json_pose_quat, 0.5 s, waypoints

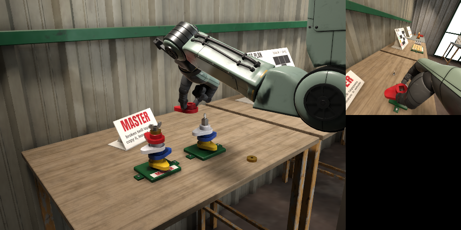R 501 -7 190, 43 7 -90, 20 -98 2, 16, tips 20 32 148, 20 81 150, 8 54 76, -13 52 68. Base. Camera -238 414 427, 86 -42 -31, -44 -90 -3
{"arm": {"position": [0.501, -0.007, 0.190], "rotation": [0.011, -0.970, -0.102, -0.222], "gripper": 0.016, "thumb": [0.020, 0.032, 0.148], "index": [0.020, 0.081, 0.150], "middle": [0.008, 0.054, 0.076], "ring": [-0.013, 0.052, 0.068]}, "base": [0.000, 0.000, 0.000]}

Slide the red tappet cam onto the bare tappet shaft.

{"arm": {"position": [0.468, -0.057, 0.179], "rotation": [-0.044, -0.967, 0.133, -0.212], "gripper": 0.002, "thumb": [0.021, 0.049, 0.144], "index": [0.023, 0.062, 0.145], "middle": [0.008, 0.053, 0.077]}}
